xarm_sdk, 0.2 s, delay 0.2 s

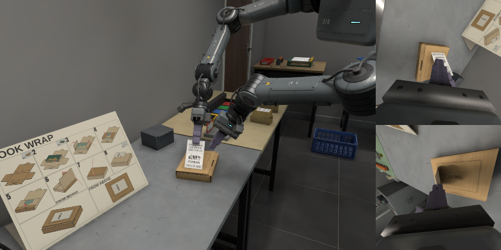R 554 -111 927, 26 52 -81, -37 -73 -58, 0. L 516 -12 953, 50 -21 -84, 78 -32 54, 0. Base. Camera 771 813 1392, -18 -91 -38, -98 21 -2
right.set_servo_cartesian([554.3, -110.9, 927.2, -144.5, 0.0, -26.7])
right.set_gripper_position(3)
left.set_servo_cartesian([516.3, -12.4, 953.1, 147.1, 0.0, 67.7])
left.set_gripper_position(0)
base.move(0.0, 0.0, 0.0)

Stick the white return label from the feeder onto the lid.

right.set_servo_cartesian([549.6, -120.6, 920.6, -144.5, 0.0, -26.8])
right.set_gripper_position(0)
left.set_servo_cartesian([516.4, -12.4, 953.1, 147.1, 0.0, 67.7])
left.set_gripper_position(3)
base.move(0.2, -0.1, 0.0)
